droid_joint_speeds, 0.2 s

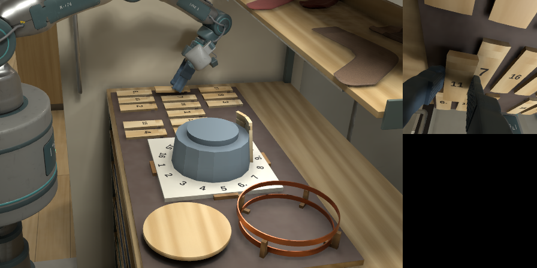R joints -30 70 51 7 91 -152, 542 333 52, -51 -17 -84, 5 -98 17, 37. Torso joints 247. Base. Camera 347 -1234 701, 16 87 -46, 99 -15 5

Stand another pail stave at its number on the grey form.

[0.18, -0.36, 0.79, 0.00, 0.02, 0.23, 0.70, 0.000, 0.000, 0.000, 0.00]
